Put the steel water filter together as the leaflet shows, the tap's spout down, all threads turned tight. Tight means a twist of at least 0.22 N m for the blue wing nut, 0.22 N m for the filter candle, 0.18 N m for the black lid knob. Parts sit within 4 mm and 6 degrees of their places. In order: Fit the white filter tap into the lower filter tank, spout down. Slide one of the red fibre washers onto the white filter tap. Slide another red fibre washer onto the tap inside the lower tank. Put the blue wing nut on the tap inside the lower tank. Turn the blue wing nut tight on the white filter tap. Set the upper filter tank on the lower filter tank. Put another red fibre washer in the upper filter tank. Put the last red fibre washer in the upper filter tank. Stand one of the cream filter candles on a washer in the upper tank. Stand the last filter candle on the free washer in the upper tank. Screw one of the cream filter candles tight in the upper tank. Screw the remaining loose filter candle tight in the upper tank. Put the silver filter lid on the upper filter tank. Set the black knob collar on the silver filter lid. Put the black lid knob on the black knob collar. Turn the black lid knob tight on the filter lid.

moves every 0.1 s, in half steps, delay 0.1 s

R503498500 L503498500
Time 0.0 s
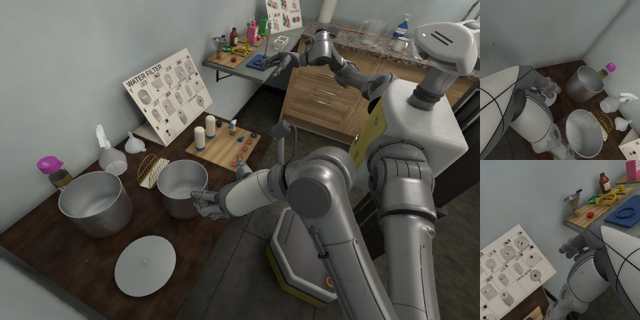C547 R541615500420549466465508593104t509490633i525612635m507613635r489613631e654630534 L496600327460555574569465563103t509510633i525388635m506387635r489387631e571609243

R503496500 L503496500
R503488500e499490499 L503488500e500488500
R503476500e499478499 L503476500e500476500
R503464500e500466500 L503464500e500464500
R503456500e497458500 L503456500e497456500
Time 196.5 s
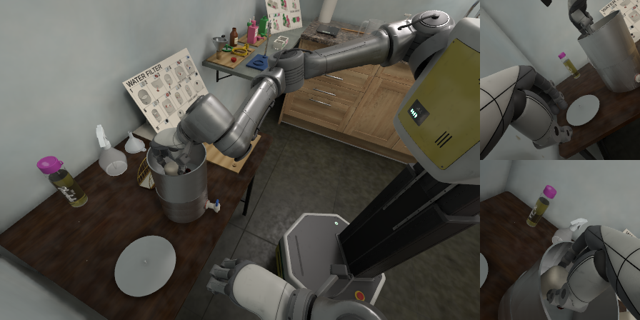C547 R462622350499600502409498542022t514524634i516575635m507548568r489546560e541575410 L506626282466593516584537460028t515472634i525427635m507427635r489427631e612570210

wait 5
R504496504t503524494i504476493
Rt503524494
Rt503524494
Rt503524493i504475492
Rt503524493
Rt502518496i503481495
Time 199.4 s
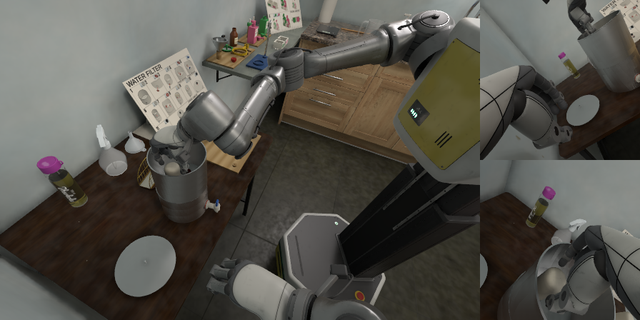C547 R462616350499600502410498543034t513516634i516585636m507547580r489543571e540573411 L506626282466593516584537460028t515472634i525427635m507427635r489427631e612570210

R511430550500498500500e490470550
R520456591e497488595
R524476619499496499500e505504616
R523482626e515508617
R524488628499496499500e522508615
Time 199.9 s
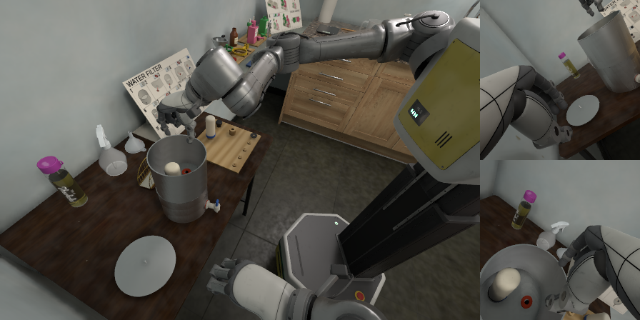C547 R467604376498600501408498540034t513516634i516585636m507547580r489543571e540570435 L506626282466593516584537460028t515472634i525427635m507427635r489426631e612570210

R526492626500496497500e529506611
R524494628e536502609
R524498628500496497500e545500608
R524502628499496499500e550502602
R523508626e555502597
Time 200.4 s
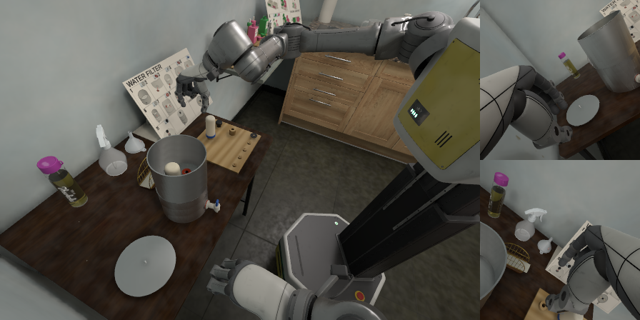C547 R472604405499600501407499537034t513516634i516585636m507547580r489543571e551571465 L506626282466593516584537460028t515472634i525427635m507427635r489427631e612570210

R523522621500498500500e558502588
R521536614500496500500e560506579
R521554608500496497500
R520566605
R520570600500498500500
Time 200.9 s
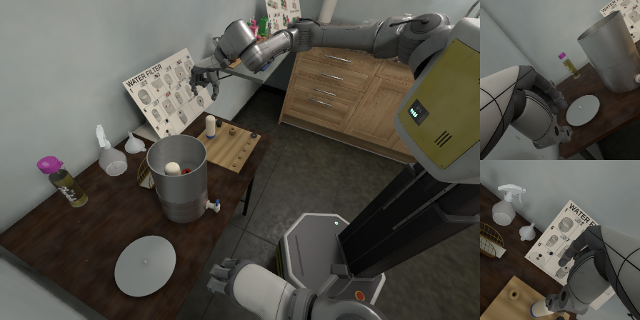C547 R477615434500600500406500535034t513516634i516585636m507547580r489543571e568573486 L506626282466593516584537460028t515472634i525427635m507427635r489427631e612570210

R520572588499498501500
R513570557
R507562528
R503538508
hold
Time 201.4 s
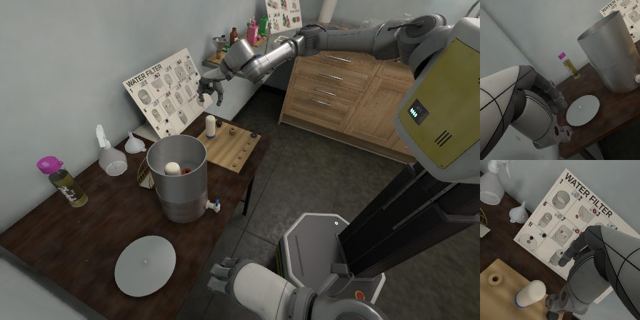C547 R480631448500600500406500534034t513516634i516585636m507547580r489543571e577580492 L506626282466593516584537460028t515472634i525427635m507427635r489427631e612570210

hold
R503498500
hold
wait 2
R500500500
hold
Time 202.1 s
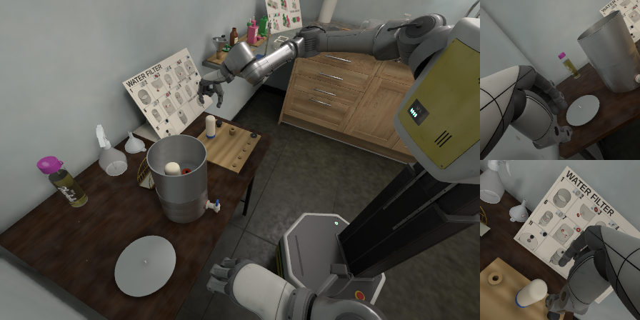C547 R479631447500600500406500534034t513516634i516585636m507547580r489543571e577580492 L506626282466593516584537460028t515472634i525427635m507427635r489426631e612570210

R501498499
hold
R503498500500498500500
Rt500499500i500501500
R501498501500500500500
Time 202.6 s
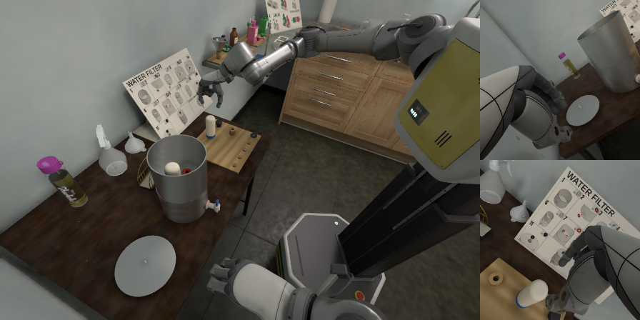C547 R479631447500600500406500533034t513516634i516585636m507547580r489543571e577580492 L506626282466593516584537460028t515472634i525427635m507427635r489426631e612570210

R501508501
R501526501
R503548500e498518490
R501564501
R501566501
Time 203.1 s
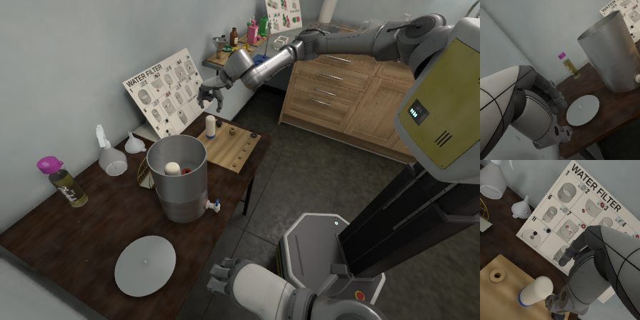C547 R479641447500600500406500533035t513516634i516586636m507547580r489543571e577583490 L506626282466593516584537460028t515472634i525427635m507427635r489427631e612570210

R503558500
R501540501
R501528501
R503516500
hold
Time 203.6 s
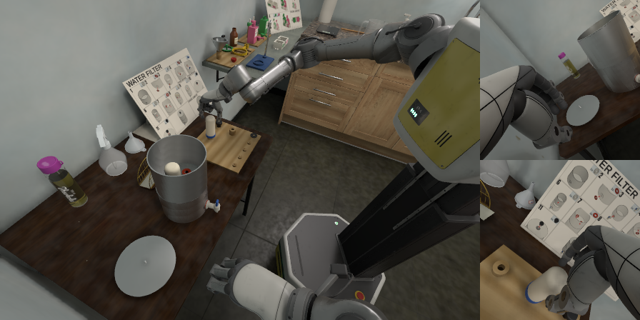C547 R479651447500600500406500533035t513516634i516586636m507547580r489543571e578589488 L506626282466593516584537460028t515472634i525427635m507427635r489426631e612570210

hold
R501498501
hold
Rt500503500i500496500
Rt501504500i501494500
Rt501504500
Rt500503500i500493500
Rt501503500i500494500
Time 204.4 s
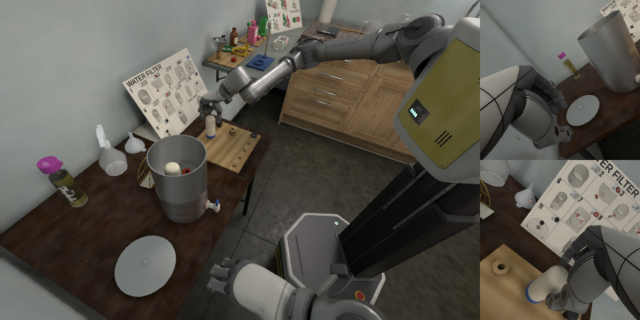C547 R479651447500600500406500533028t513519634i517580636m507547580r489543571e578590488 L506626282466593516584537460028t515472634i525427635m507427635r489427631e612570210

Rt501503500i500494499
Rt501504500i500493499
Rt500499500i500498500
Rt501513498i501487497m500500499r500501499
Rt502526493i503475492m500500497r500500497
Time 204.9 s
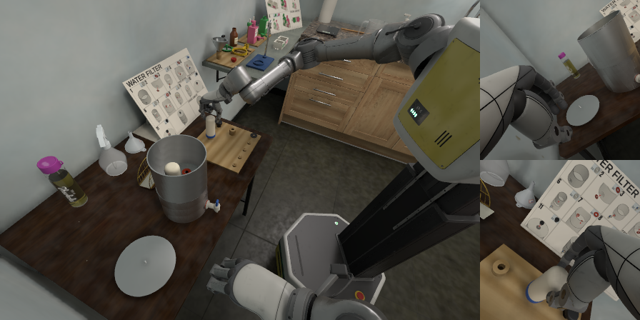C547 R479651447500600500406500533024t514521634i516575636m507547580r489543571e578590488 L506626282466593516584537460028t515472634i525427635m507427635r489427631e612570210

Rt503536488i505466486m500500496
Rt503535489r500500497
Rt503535489i505465486m500500497r500500497
R503498500t503534489m500500497r500500497
Rt504535488m500500497r500501497
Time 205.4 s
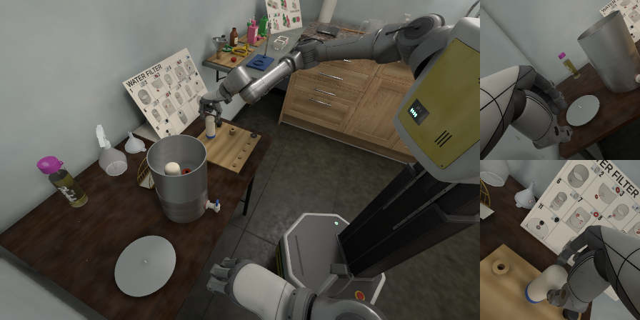C547 R479651447500600500406500533021t514523634i519573635m507547575r489543567e578590488 L506626282466593516584537460028t515472634i525427635m507427635r489427631e612570210

Rt504535488m500500497r500501497
Rt504536488m500500497r500501497
R501494501t504535488m500500497r500501497
R501486501t504535488m500501497r500501497
R501476501t503535488r500501498
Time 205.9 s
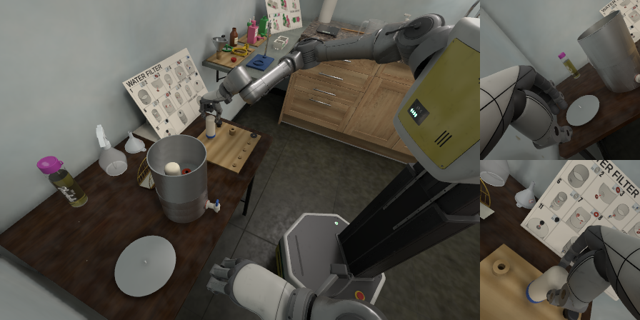C547 R479651447500600500406500533021t514523634i516573635m507547570r489545562e578589488 L506626282466593516584537460028t515472634i525427635m507427635r489426631e612570210

R503464500t503535488r500501499
R502440491500498500500t503535488m500501499r500501499
R499408477500496500500t503535488e478456504
R494388456500494500500t503535488e466448496
R491388435500492500500t503535488e454452482
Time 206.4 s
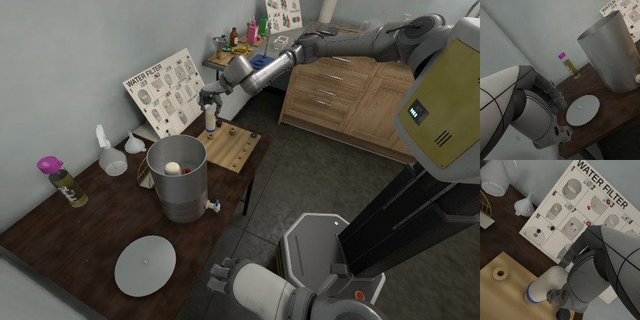C547 R478633443499600500405499531021t514523634i516573635m507549568r489546560e575581490 L506626282466593516584537460028t515472634i525427635m507427635r489426631e612570210

R492396420500490497500t503535488
R489400414500490497500t503535488
R487400413500492500500t503535488
R490400410500492500500t503535488
R490402410500492500500t503535488
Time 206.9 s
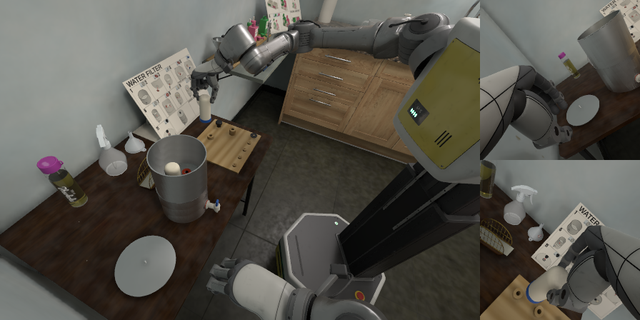C547 R475609423500600500403500524021t514523634i516573635m507549568r489546560e561571480 L506626282466593516584537460028t515472634i525427635m507427635r489427631e612570210

R489404408500492500500t503535488e442452439
R487416407500492500500t502535488
R487428401500492500500t502535488
R487448393500494500500t502535488
R485468383499494501500t502535488
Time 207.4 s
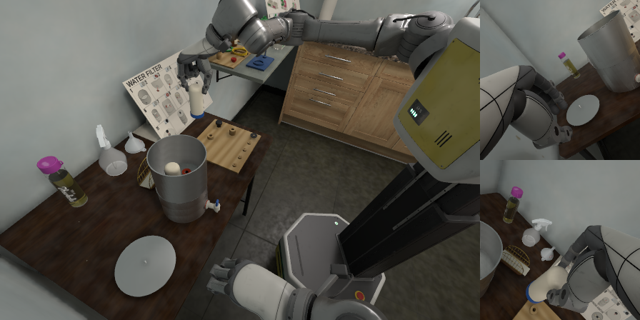C547 R472588397500600500401500517021t514523634i516573635m507549568r489546560e547561461 L506626282466593516584537460028t515472634i525427635m507427635r489427631e612570210

R485486380499494501500t502535488
R486500385499494501500t502535488e464490400
R490518410499494501500t502535488e477498422
R495538449t502535488
R499540483t502535488
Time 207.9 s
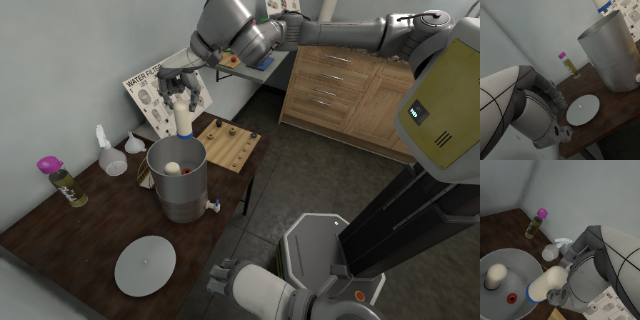C547 R468588369501600500401500512021t514523634i516573635m507549568r489546560e539560440 L506626281466593516584537460028t515472634i525427635m507427635r489426631e612570210

R503524500t502535488
Rt502535488
Rt501535488
Rt501535488
Rt501535488
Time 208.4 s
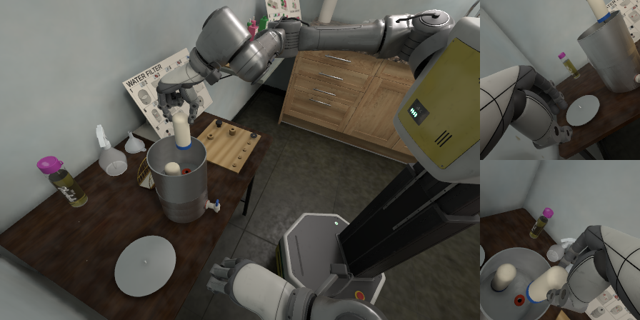C547 R468593368500600500401500512021t514523634i516573635m507549568r489546560e540563440 L506626282466593516584537460028t515472634i525427635m507427635r489427631e612570210

Rt501535488
R503496506t501535488
R503496506t501535488
Rt501535488
Rt501535488
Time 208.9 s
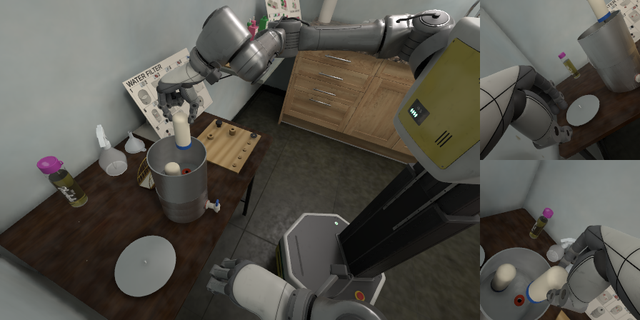C547 R468593368500600500401500512021t514523634i516573635m507549568r489546560e540563440 L506626282466593516584537460028t515472634i525427635m507427635r489427631e612570210

Rt501535488
R501500501t501533489i506467487
R501516501t500531490i506469488
R503538503t499529491i505471489
R503564503t499528492i502472490
R501580501t500526493i497473491
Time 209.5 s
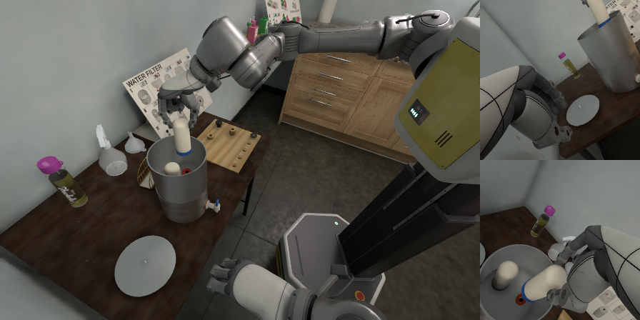C547 R467600368500600500401500512022t514523634i518574635m507549568r489546560e541567440 L506626282466593516584537460028t515472634i525427635m507427635r489426631e612570210

R501584501t500526493i502474491e510544495
R501578501t500526493e510540495
R501558501500500503500t500526493e507530495
R503536503t500525493i503475492
R503520503t500525493
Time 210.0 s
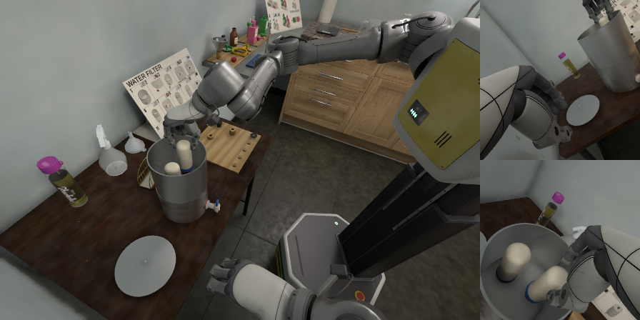C547 R467618368499600500401499512022t514523634i516573635m507549568r489546560e543576440 L506626281466593516584537460028t515472634i525427635m507427635r489427631e612570210

R503512503t500525493
R503508503t500525493
R503506503t500525493
R504506501t499525493
R506504503t499525493
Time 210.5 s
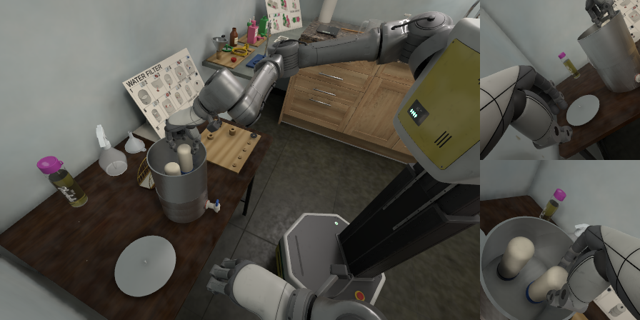C547 R467622368499600500401499512022t514523634i516574635m507549568r489546560e543578440 L506626282466593516584537460028t515472634i525427635m507427635r489426631e612570210

Rt499525493
R503498503t499525494
Rt499524494
Rt499524494
Rt499519496i503481495
Rt499506499i501493499
Rt500499500i500501500
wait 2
Rt500499500i500500499
Rt499497500i500502500
Rt499494500i500508500m500499504r500499503
Rt499495500i500508500m500499506r500499506
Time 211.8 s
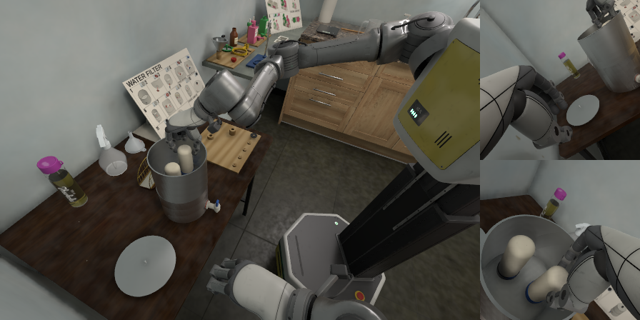C547 R467622368499600500401499512027t514520634i515577635m507549568r489546560e544579440 L506626282466593516584537460028t515472634i525427635m507427635r489427631e612570210

Rt500498500i501505500m500500506r500499507
Rt500502500m500500507r500499506
Rm500500506r500499505
Ri500499500m500499505r500498504
hold
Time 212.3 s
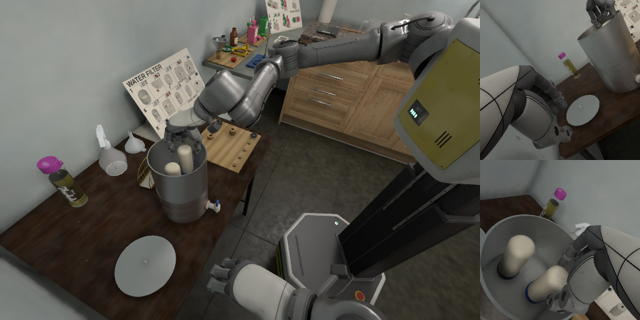C547 R467622368499600500401499512031t513518634i516584636m507547579r489544570e544579440 L506626282466593516584537460028t515472634i525427635m507427635r489427631e612570210

R503496503
R503488503
R503476503
R503468503
R502466504500500497500
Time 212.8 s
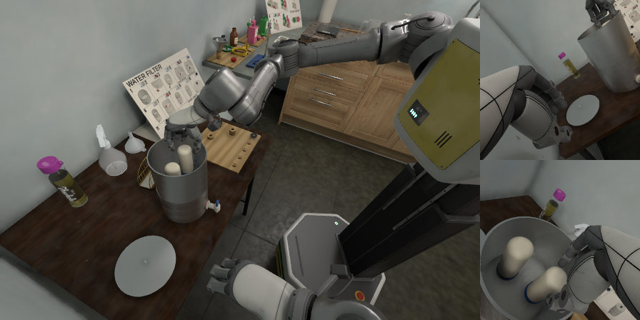C547 R468619368499600500401499512030t513518634i516583636m507547580r489543571e543577440 L506626282466593516584537460028t515472634i525427635m507427635r489427631e612570210

R502472504
R501480501
R501488501
hold
R503498503
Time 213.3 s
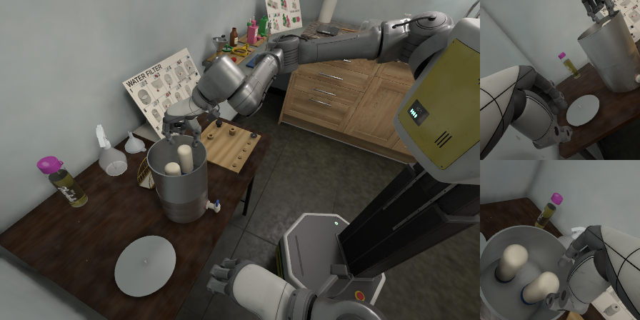C547 R467614368500600500401500512030t513518634i516583636m507547580r489543571e542575440 L506626282466593516584537460028t515472634i525427635m507427635r489426631e612570210

hold
R503498503500496500500t500501500i500498500
R503498503500472500500t501504500i500494500
R503500503500448500500t501508500i500491500e506486538
R503500503499436501500t502510500i500490500
R503498503499432501500t501510500i500489500
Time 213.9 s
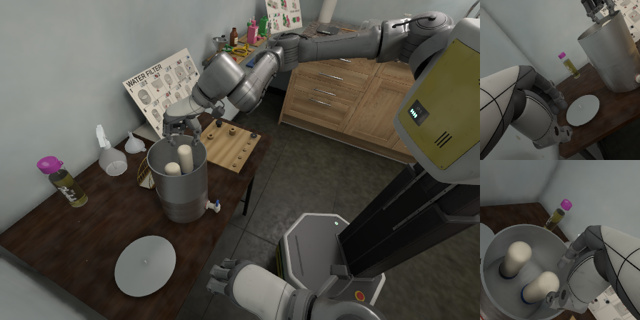C547 R468614368500600501401500488022t514523634i516576636m507547580r489543571e544572447 L506626282466593516584537460028t515472634i525427635m507427635r489427631e612570210

R501498501499430499500t502510500i500494500
R501496501499430499500t501508500i500494500
R501498501497432500500t500503500i500496500
R501498501497432500500i500498499
R501496501499432501500t500505499i501492498
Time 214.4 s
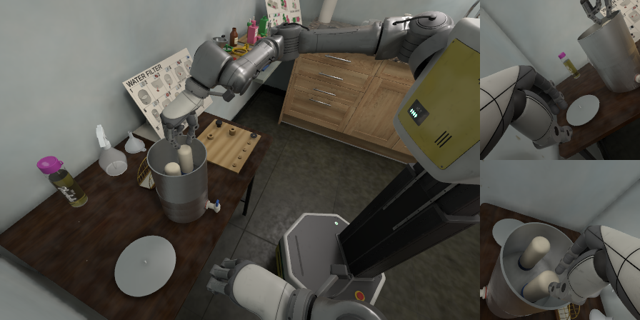C547 R468615368500600501426501432006t516535634i517566636m507547580r489543571e544567452 L506626281466593516584537460028t515472634i525427635m507427635r489427631e612570210

R503496503500432500500t500501500i500499500
R503498503499432499500t500502499i500498499
R501496501499432499500t500499501i500503501
R501498501500432500500
R503498500500436500500
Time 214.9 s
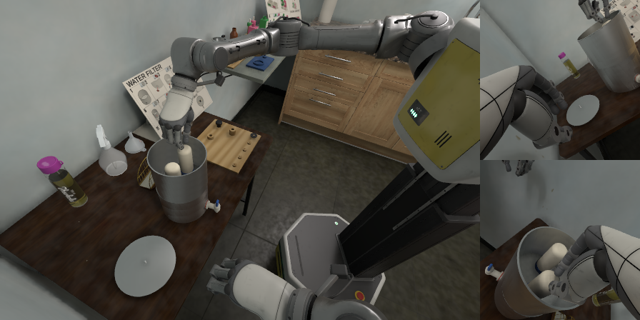C547 R467615368500600500485500401003t516536634i517564635m507547580r489543571e541564443 L506626282466593516584537460028t515472634i525427635m507427635r489426631e612570210

R504498501500458500500
R504498501
hold
hold
R503500503500534500500
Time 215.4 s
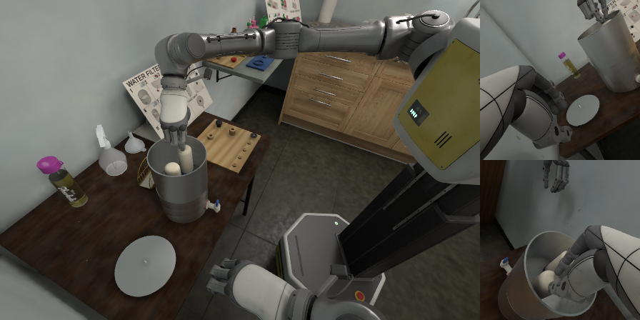C547 R468615368500600500504500400004t516536635i517565636m507547580r489543571e539563437 L506626282466593516584537460028t515472634i525427635m507427635r489426631e612570210

R501502501500562500500e516504560
R506506503499548501500
R506508503499520501500
R501512501
R500512500500508500500
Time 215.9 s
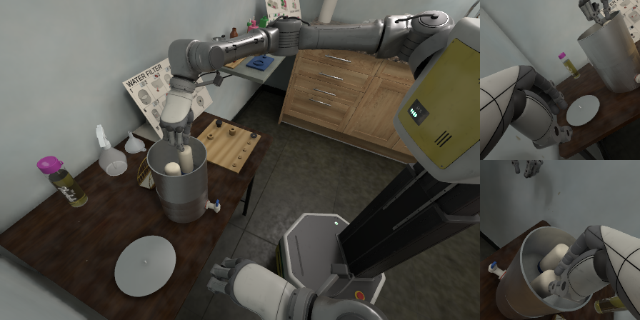C547 R468616368500600500473500404003t516536635i517564635m507547580r489543571e541564446 L506626282466593516584537460028t515472634i525427635m507427635r489426631e612570210

R502512504500542500500i499501500
R503510506500578500500t500501499e516524536
R503510506500600500500i499502500e518542525
R502510504500606500500i499502500e511546499
R503510503500610500500i499502501
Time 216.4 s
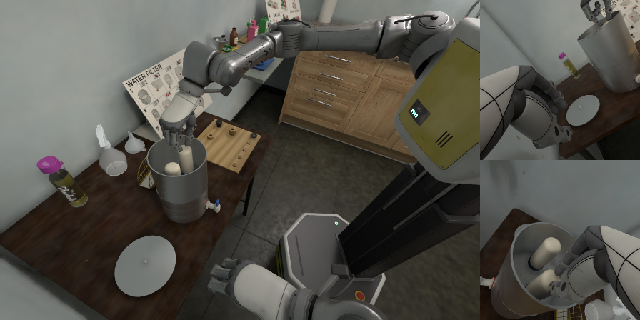C547 R468616368501600500426501433004t516536634i517565635m507547580r489543571e544570451 L506626282466593516584538460028t515472634i525427635m507427635r489426631e612570210

R503510503501616501500t500502499i499501500
R503510503501620501500t501507498i501495499m500500499r500501499
R503510503501620501500t501507498m500500497r500501498e483522403
R503508503501620501500t501507499r500500497
R503508503501620499500t500507499m500500497r500500497
